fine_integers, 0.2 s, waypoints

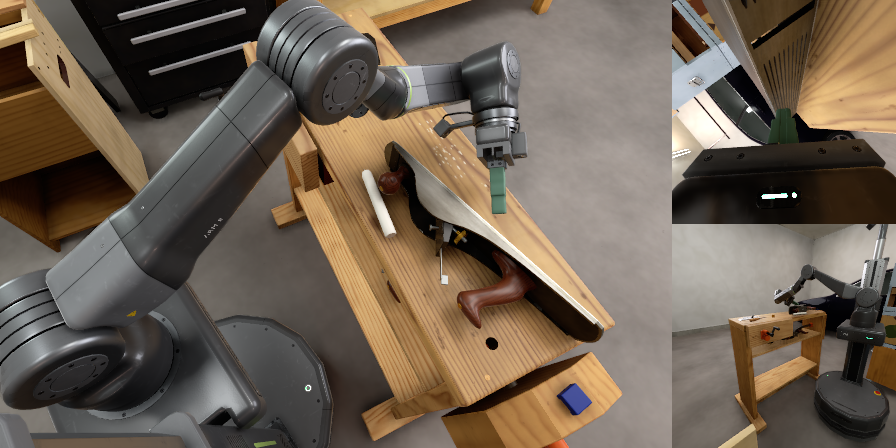R -136 -604 915, -72 54 -44, 1 -62 -79, 0. Camera -224 -199 1456, 37 -29 -88, -63 -78 -1
-13643,-60421,91529,-20954,-4455,8782,0

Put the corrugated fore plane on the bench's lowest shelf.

-13464,-59990,91960,-21247,-4299,8977,4000
